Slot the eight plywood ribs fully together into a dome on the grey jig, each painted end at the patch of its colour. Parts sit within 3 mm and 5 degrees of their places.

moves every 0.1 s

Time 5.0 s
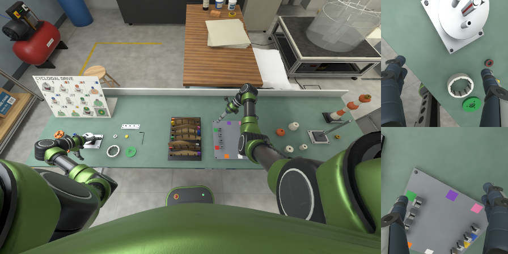C562 R561710379495599510583499556126t500425646i512574647m488574647e563640299 L345710320498599512558491581126t500575645i512426647m488426647e411649257

R501499499t500501500i500499500m500499500 L501499499t500499500i500501500m500501500
R503499496500502500500t500509500i500491500m500491500 L501495499t500491500i500509500m500509500
R506499491499505500500t500512500i500488500m500488500 L501488499t500488500i500512500m500512500
R511500482498510500500t500511500i500489500m500489500 L503479499501501502500t500489500i500511500m500511500
R516499475497514500500t500510499i500490499m500490499 L507469500503502505500t500489500i500511500m500511500
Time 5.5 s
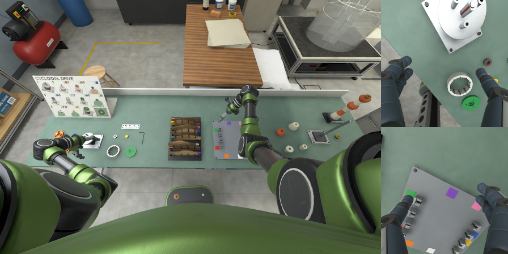C562 R563709377495599510585499552109t500436646i512562647m488562647e564641296 L345707320498599512558491581109t500564646i512437647m488437647e412649257

R523500465495520500500t500511500i500489500m500489500 L513462502507504510500t500489500i500511500m500511500
R529499457494525500500t500511500i500489500m500489500 L521455504511506516500t500489500i500511500m500511500
R531500454493527500500t500512500i500489500m500489500 L527452506515508522500t500489500i500511500m500511500
R530499455493527501500t500504500i500497500m500497500 L532451509518509526500t500489500i500511500m500511500
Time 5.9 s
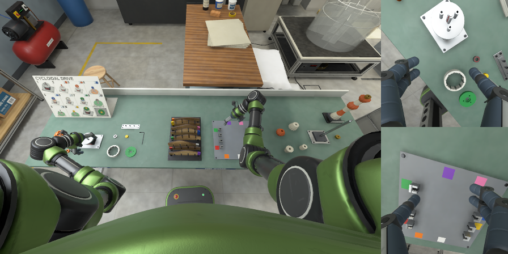C562 R570709365497600505595501530083t500449646i512550647m488550647e565647285 L349695322484596522563493577084t500551646i512450647m488450647e421653252

R526499461494523501500t500512500i500491500m500491500 L535451511521510528500t500489500i500511500m500511500
R520499469496518501500t500501500i500499500m500499500 L535451513522511528500t500489500i500511500m500511500
R513500479497512501500t500511499i500491500m500491500 L532452513521510526500t500489500i500512500m500512500
Rt500498500i500501500m500501500 L528455511519509522500t500488500i500512500m500512500
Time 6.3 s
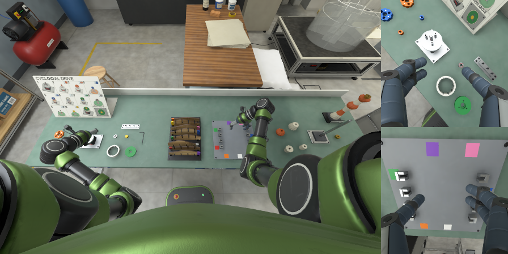C562 R577709355496600501600503509071t500456646i512544647m488544647e565651276 L359680327462581544573497568058t500538646i512463647m488463647e437656244

R503500495499503500500i500501500m500501500 L523462509516507518500t500488500i500512500m500512500
Rt500495500 L518470506513506513500t500487500i500513500m500513500
L512480503509504508500t500487500i500513500m500513500
L506488501t500494500i500505500m500505500
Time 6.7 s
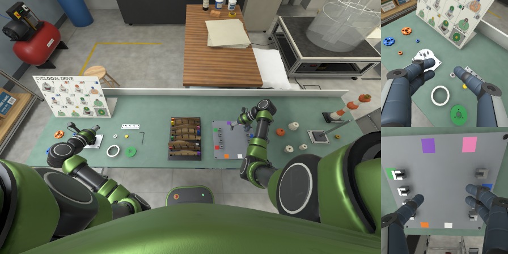C562 R578710354496600500600504506073t500454646i512545647m488545647e565651276 L365670329453567557577500563032t500525646i512476647m488476647e445657238

L503495500502501502500t500491497i500507498m500507498
Lt500495500i500505500m500505500
Lt500492497i500506498m500506498
Lt500486494i500511496m500511496
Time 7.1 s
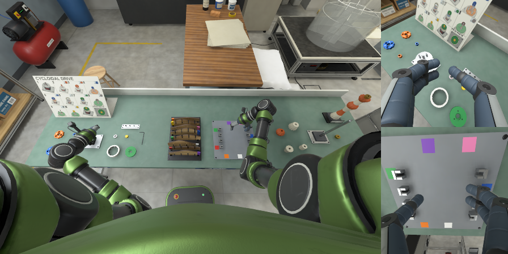C562 R578710354496600500600504506074t500454646i512545647m488545647e565651276 L366668330452564560578500562013t500515645i512484646m488484646e446656238

Lt500497499i500503499m500503499
Lt500494498i500506499m500506499
R500499498 Lt500505503i500497502m500497502
L500499498t500507503i500496502m500496502
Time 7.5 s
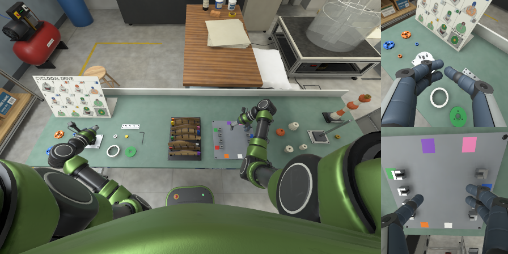C562 R578710354496600500600504506074t500454646i512545647m488545647e565651275 L366668330452564560578500562001t500508642i512490645m488490645e446656238

hold
R500499498
L500499498
hold
hold
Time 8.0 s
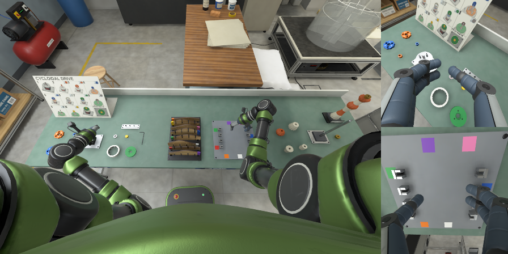C562 R578709354496600500600504506074t500454646i512545647m488545647e565651275 L366668330452564560578500562012t500515645i512486646m488486646e446656238

R500499499
B499503499
B496512498
B491525495
B486538493
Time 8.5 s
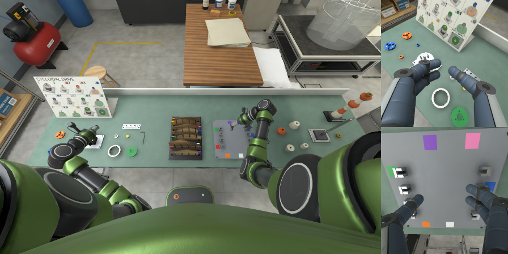C562 R576710353496600499600504506074t500454646i512545647m488545647e562651274 L365667329452564560578501562012t500515645i512486646m488486646e443656236

B483548491
B481555490
B479559489
B479561489
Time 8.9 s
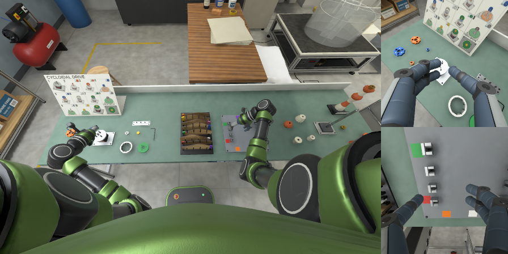C562 R578709354497600500600503507074t500454646i512545647m488545647e565652275 L365668329452564560578500562012t500515645i512486646m488486646e446657238

B480560489
B481555489
B483548490
B486539493
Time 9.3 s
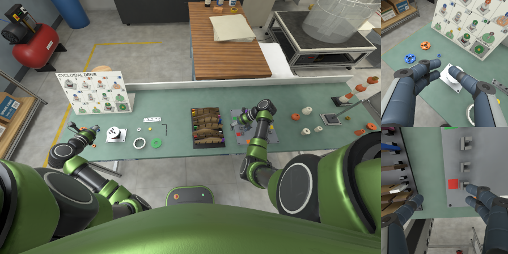C562 R578709354497600500600503506074t500454646i512545647m488545647e566651276 L366668330453565560578500562012t500515645i512486646m488486646e447657238

B490529495
B494516497
hold
hold
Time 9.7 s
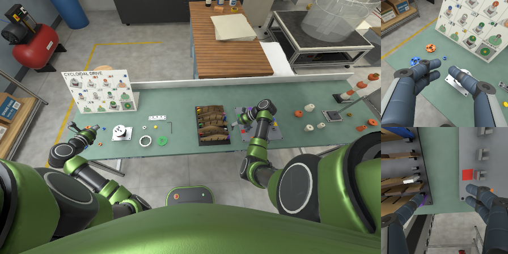C562 R579709355497600500600503506074t500454646i512545647m488545647e567651277 L367668330453564560578500562012t500515645i512486646m488486646e448657238

hold
hold
hold
hold
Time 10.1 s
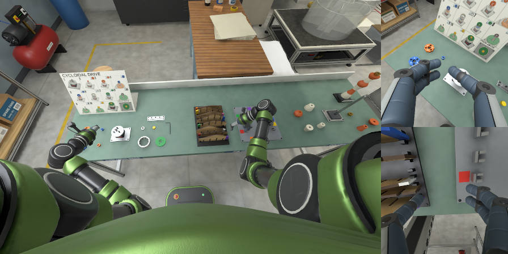C562 R577710354496600500600504506074t500454646i512545647m488545647e563651275 L365667329452564560578500562012t500515645i512486646m488486646e445656237

hold
hold
hold
hold
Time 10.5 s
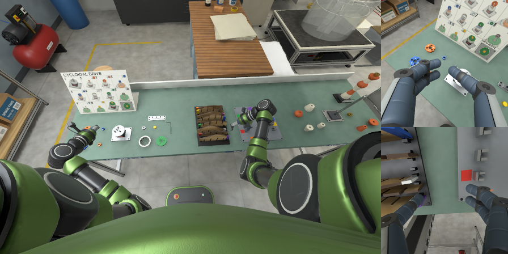C562 R578709354497600500600503506074t500454646i512545647m488545647e565651275 L366668330452564560578500562012t500515645i512486646m488486646e446657238

R502505499
R502510499
R502516499
R503521500
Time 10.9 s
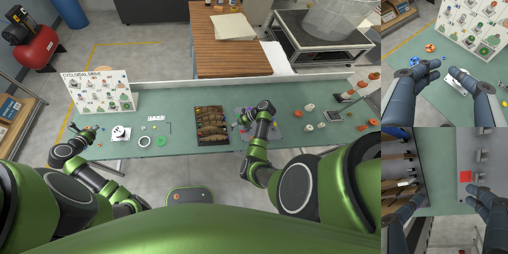C562 R578712354496600500600504506074t500454646i512545647m488545647e565651275 L366668330452564560578500562012t500515645i512486646m488486646e446656237

R504523500
R504522500
R502519499
R500515499
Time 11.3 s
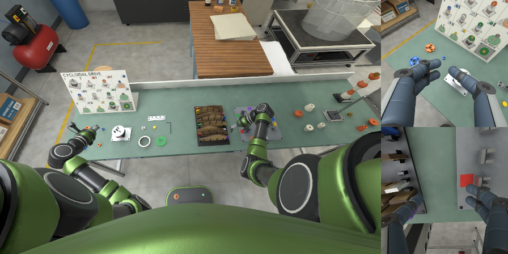C562 R579718354496600499600504506074t500454646i512545647m488545647e566651277 L366668330452564560578500562012t500515645i512486646m488486646e446656237

R496510499
R492505498
R487501498
R482500497
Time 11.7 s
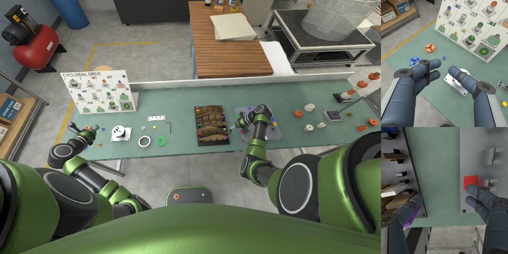C562 R578721354496600500600504506074t500454646i512545647m488545647e565651277 L366668330452564560578500562012t500515645i512486646m488486646e446656237

R479499498
R477499498
R477499498
R476500497
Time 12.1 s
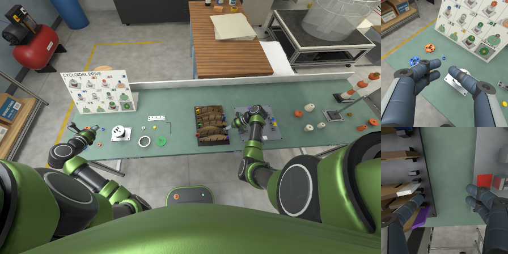C562 R571721354497600500600503506074t500454645i512545647m488545647e563652274 L366668330452564560578500562012t500515645i512486646m488486646e446656237

R476500497
R476499497
R476499498
R477499497
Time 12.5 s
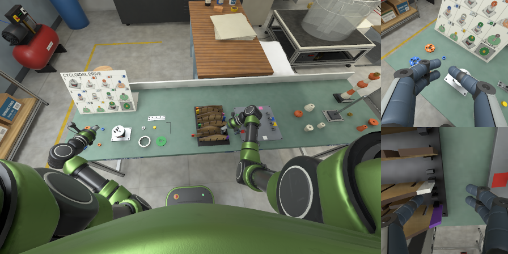C562 R564721353497600500600503506074t500454645i512545647m488545647e560653272 L366668330452564560578500562012t500515645i512486646m488486646e446656238

R479500497
R482499497
hold
R495499499
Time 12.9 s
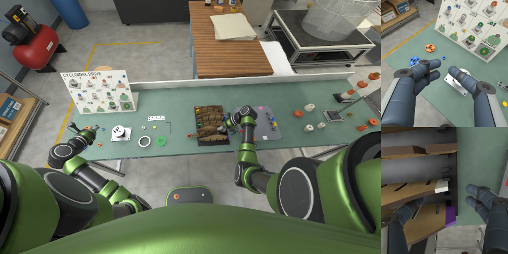C562 R558721353497600500600503506074t500454645i512545647m488545647e558653271 L366668330452564560578500562012t500515645i512486646m488486646e446656238

R501500500
R505500500
hold
hold
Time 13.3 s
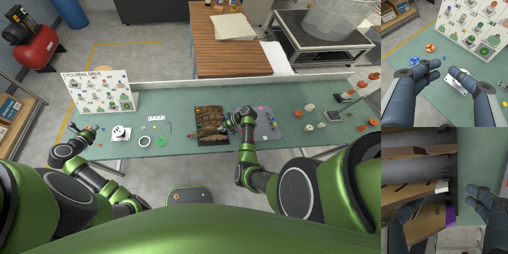C562 R558721353496600500600504506074t500454645i512545647m488545647e559653271 L366668330452564560578500562012t500515645i512486646m488486646e446656238

R502499499
hold
hold
hold
R500492499t500508500i500492500m500492500
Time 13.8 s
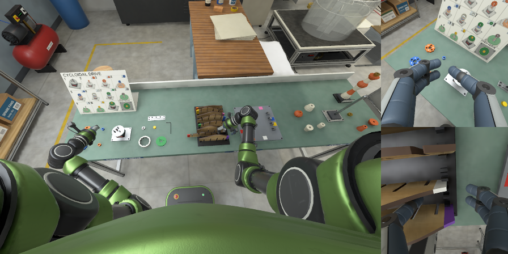C562 R559721353496600500600504506074t500454645i512545647m488545647e559653271 L366668330452564560578500562012t500515645i512486646m488486646e446656238

R500483499t500512500i500488500m500488500
R500471499t500512500
R500462501501499500500t500512500i500488500m500488500
R497459510505500500500t500512500i500488500m500488500
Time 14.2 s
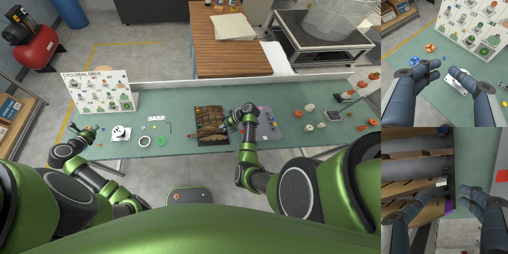C562 R559713353497600500600503507046t500468646i512531647m488531647e559653270 L366668330452564560578500562012t500515645i512486646m488486646e446656238

R493460522511500501500t500512500i500487500m500487500
R484463537518501503500t500512500i500487500m500487500
R475464548523502505500t500503499i500497499m500497499
R464466555526503507500t500511496i500491497m500491497
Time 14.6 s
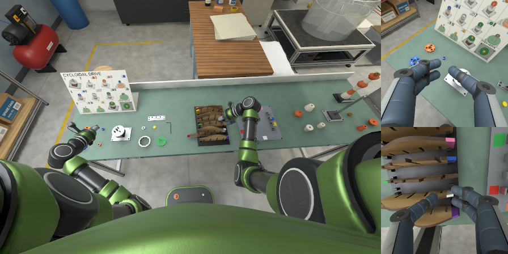C562 R553702365494598518600505506023t500480645i512520647m488520647e558653271 L366668330452564560578500562012t500515645i512486646m488486646e446656238

R457467557528504510500t500503500i500498500m500498500
R450469557528505512500t500509497i500492498m500492498
R447469555527507514500t500514494i500488496m500488496
R445468553527509515500t500499501i500499500m500499500
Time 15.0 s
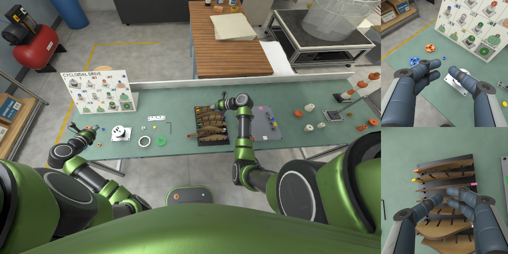C562 R538692384484588546599516504001t500492641i512510644m488510644e556653273 L366668330452564560578500562012t500515645i512486646m488486646e446656237

R445466551526511517500t500504499i500496499m500496499
R447463549526513518500t500491505i500506503m500506503
R449460547525516519500t500502500i500499500m500499500
R452459544524519520500t500495503i500504502m500504502
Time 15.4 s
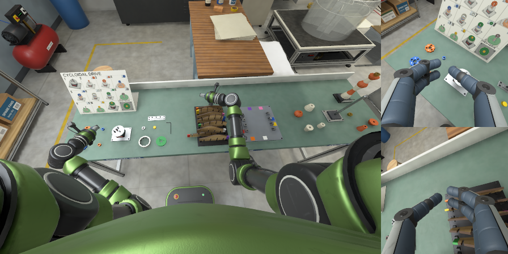C562 R521680400478568569594534497007t500488644i512512645m488512645e553653274 L366668330452564560578500562012t500515645i512486646m488486646e446656237

R456459541523523521500
R463463535520528522500
R470470529516533522500
R478484518509537521500t500499500
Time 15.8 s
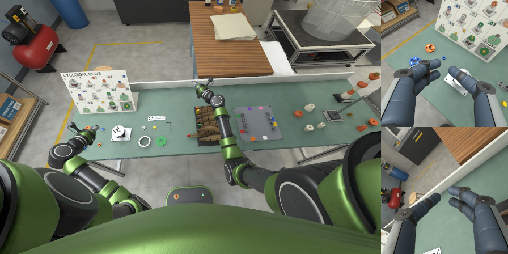C562 R510668412488548587580556480013t500485646i512514646m488514646e548652275 L366668330452564560578500562012t500515645i512486646m488486646e446656237

R485496508504538519500
R492506498500533515500
R496513491497526510500
R499515487494521506500
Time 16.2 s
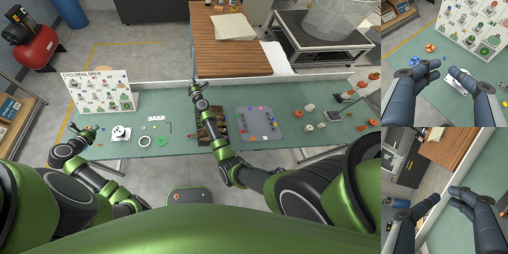C562 R507670412510547588560567457013t500484646i512515646m488515646e543652275 L366668330452564560578500562012t500515645i512486646m488486646e446656237

R500516486493517504500
R500517486492516504500
R499521482491517504500
R498531470486522503500
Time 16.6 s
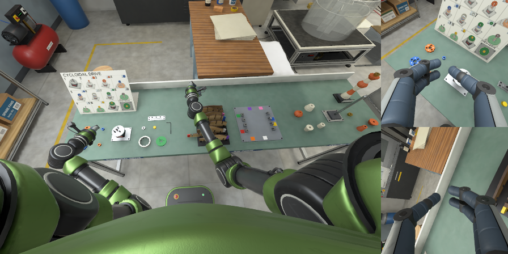C562 R507675409521554581549566443013t500484646i512515646m488515646e540651275 L366668330452564560578500562012t500515645i512486646m488486646e446656237

R496542456481526502500
R495549442476528500500
R494550433473527497500
R494547426472525495500
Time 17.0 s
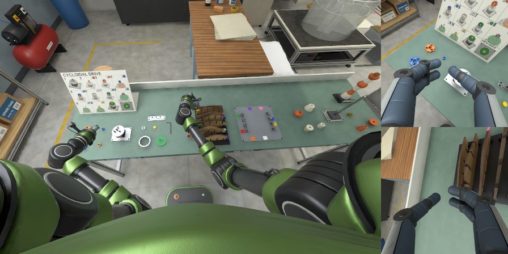C562 R506691391543572555527548417013t500484646i512515646m488515646e536651274 L366668330452564560578500562012t500515645i512486646m488486646e446656237

R493543422471522494500
R493538418470520493500
R494533419470517491500
R496530424472515490500
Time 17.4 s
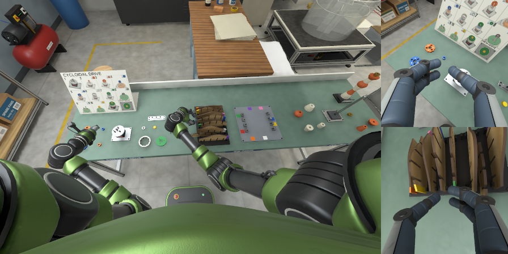C562 R504703366557579521511519402013t500484646i512515646m488515646e532650272 L366668330452564560578500562012t500515645i512486646m488486646e446656238

R500527435475511489500
R503524451480508490500
R505519467486505492500
R505512481491503495500
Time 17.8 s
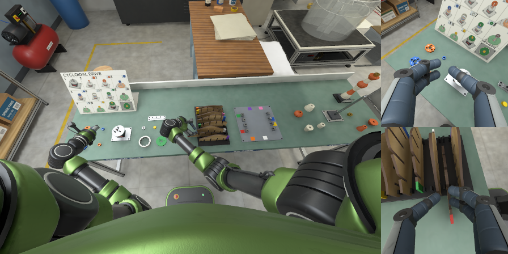C562 R505710350566575500503497400013t500484646i512515646m488515646e528650272 L366668330452564560578500562012t500515645i512486646m488486646e447656238

hold
hold
hold
hold
R503505500
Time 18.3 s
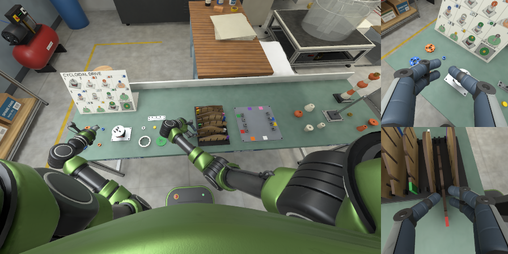C562 R505711349567574497502494400013t500484646i512515646m488515646e528649273 L366668330452564560578500562012t500515645i512486646m488486646e446656238

R504512500501499500500
R504517500
R503519500t500504500i500496500m500496500
R502517499t500505500i500495500m500495500
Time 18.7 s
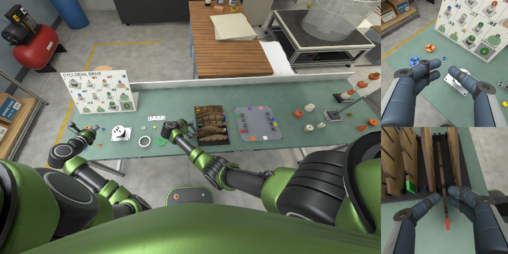C562 R506716349567574498503495400012t500485646i512514647m488514647e527649273 L366668330452564560578500562012t500515645i512486646m488486646e446656238

R501514499t500505500
R501510499t500505500i500495500m500495500
Rt500505500i500495500m500495500
Rt500501500i500499500m500499500
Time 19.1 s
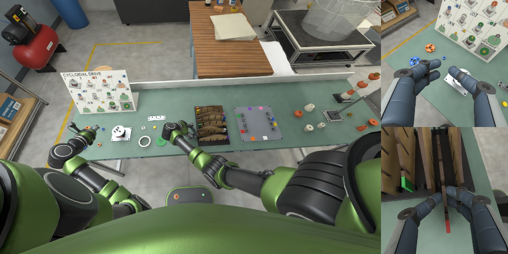C562 R506719349567574499503495400003t500489646i512510647m488510647e527648274 L366668330452564560578500562012t500515645i512486646m488486646e446656238

Rt500509495i500493496m500493496
Rt500518490i500486493m500486493
Rt500523486i500482491m500482491
hold
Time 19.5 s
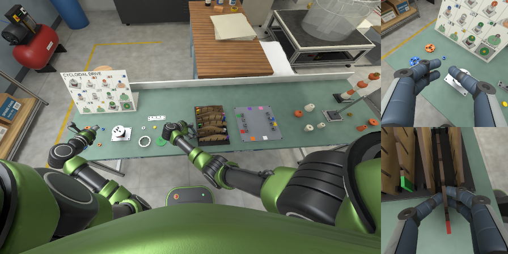C562 R506720349567574499503495400000t500492645i512509646m488509646e526648274 L366668330452564560578500562012t500515645i512486646m488486646e446656238

R501499499t500521488i500482491m500482491
R501498499
R501494499
R501488499
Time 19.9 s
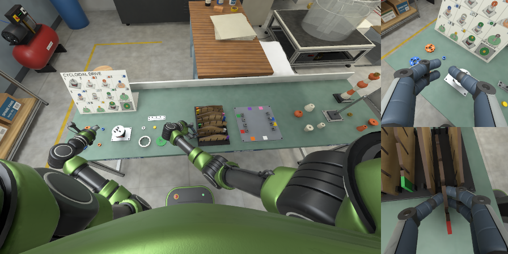C562 R506719349567574499503495400000t500492644i512509646m488509646e527649274 L366668330452564560578500562012t500515645i512486646m488486646e446656238

R501479499
R502470499
R506459500
R514449500
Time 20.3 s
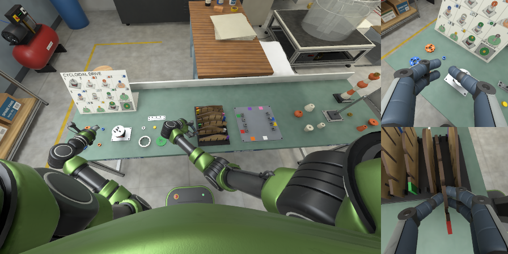C562 R507712349567574499503495400000t500492644i512509646m488509646e529650272 L366668330452564560578500562012t500515645i512486646m488486646e446656238

R531443502
R549442504
R567451505
R579462506500501500500
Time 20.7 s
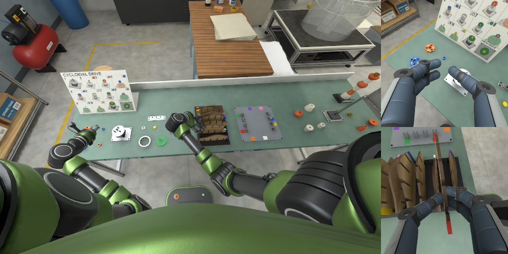C562 R518695351566575499503495400000t500492644i512509646m488509646e537653267 L366668330453564560578500562012t500515645i512486646m488486646e447656238

R586475507
R589486508
R591495508
R591501508500500500500
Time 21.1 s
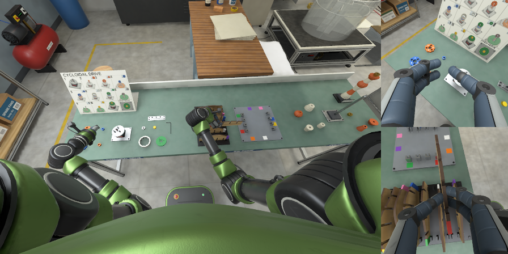C562 R545689354566575498503495400000t500492644i512509646m488509646e546655260 L366668330452564560578500562012t500515645i512486646m488486646e446656238

R591506508
R591511508
R590516507
R589520508
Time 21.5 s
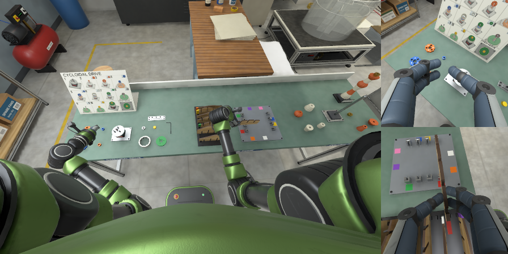C562 R572692357566575497502495400000t500492644i512509646m488509646e551656256 L366668330452564560578500562012t500515645i512486646m488486646e446656238

R588524507
R585527508t500520490i500481491
R576530507
R564533506
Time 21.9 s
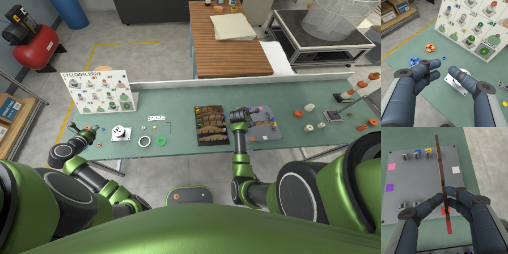C562 R599699359566575497502494400000t500492644i512509646m488509646e554656257 L366668330452564560578500562012t500515645i512486646m488486646e446656238

R546532503
R529529502
R515520500
R506511500
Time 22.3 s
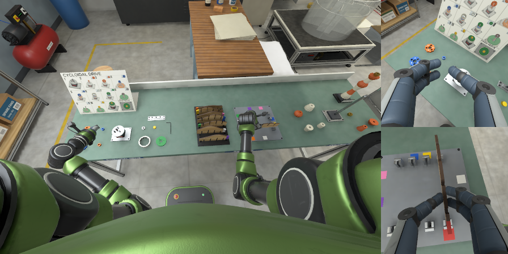C562 R610708360566575498502495400000t500492645i512509646m488509646e556656260 L366668330452564560578500562012t500515645i512486646m488486646e446656238

hold
hold
R500500499500500501500
hold
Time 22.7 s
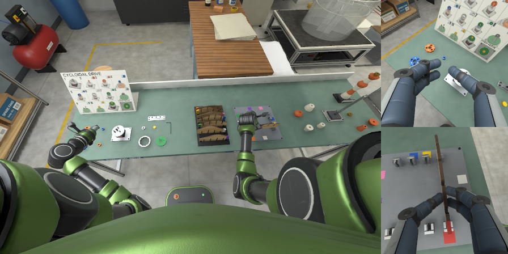C562 R611710360566575498503495400000t500492645i512509646m488509646e556656260 L366668330452564560578500562012t500515645i512486646m488486646e446656238

hold
hold
R499501499500501500500
R499502499499501501500
R498504499498502501500
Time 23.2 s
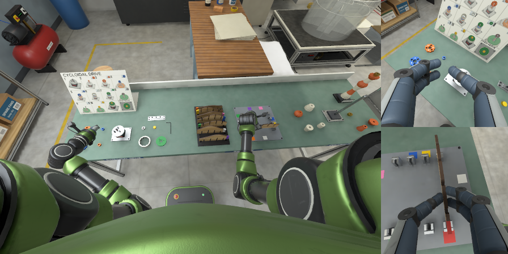C562 R611710360565576497502495400000t500492645i512509646m488509646e556655261 L366668330452564560578500562012t500515645i512486646m488486646e446656238

R498505499498502502500
R499507499
R500508499499501501500
R501507499
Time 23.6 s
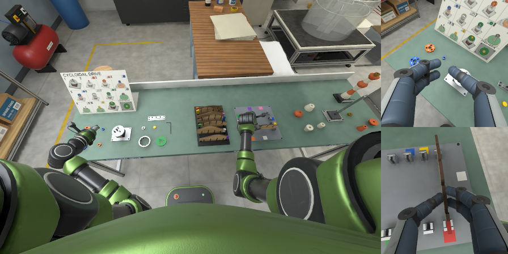C562 R610712360564577495500493400000t500492645i512509646m488509646e556655262 L366668330452564560578500562012t500515645i512486646m488486646e446656238

R503506499
R503506499
R502506499500500499500
R500508499500500498500
